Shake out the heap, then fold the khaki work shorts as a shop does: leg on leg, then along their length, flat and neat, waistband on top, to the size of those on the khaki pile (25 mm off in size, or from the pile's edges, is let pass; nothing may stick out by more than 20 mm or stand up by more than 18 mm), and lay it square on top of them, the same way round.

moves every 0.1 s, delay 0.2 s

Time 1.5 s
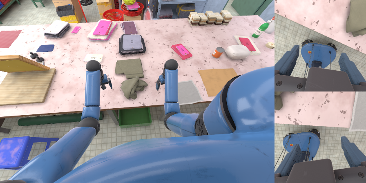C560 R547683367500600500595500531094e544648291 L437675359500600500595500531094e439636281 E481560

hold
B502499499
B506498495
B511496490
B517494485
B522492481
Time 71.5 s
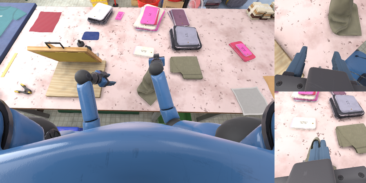C566 R532660388518556581597479493003e543649267 L453668348539582542559512420060e441651251 E500566

R504534520
R505534520498500501500
R505534519497500501500
R504535518497500501500
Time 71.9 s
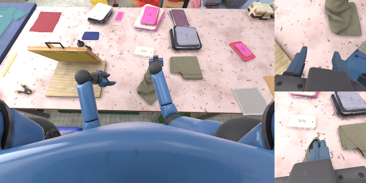C566 R534676397518557580598479494003e543647274 L453668348539582542559512420060e441651251 E500566

R504536518497500501500
R505536517497499501500
R505536516497499500500
R504533514497500500500
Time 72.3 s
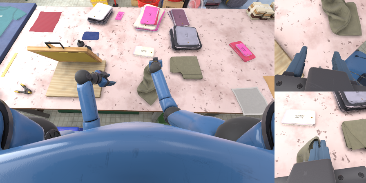C566 R536692406517561578598480494003e542643284 L453668348539582542559512420060e441651251 E500566

R503528512
R502521509498500501500
R501515505
R501507502
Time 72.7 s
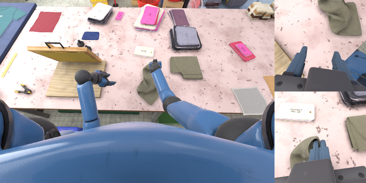C566 R538706412517563576598480495003e541637296 L453668348539582542559512420060e441651250 E500566

R501502500
hold
hold
hold
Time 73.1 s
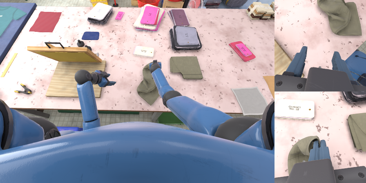C566 R539709413516564575598481495003e541635298 L453668348539582542559512420060e441651251 E500566

hold
hold
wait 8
B500498500
B500489500
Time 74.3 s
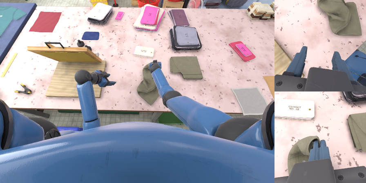C566 R539708413516564575598480495003e541635298 L453668348539582542559512420060e441651251 E500566

B500475500
B500463500
B500455499
B500451499
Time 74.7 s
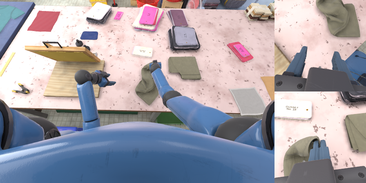C566 R540708413517564575598480495003e544635298 L454669348540582542559512420060e444651251 E500566

B500454499
B500462499
B500474500
B500488500
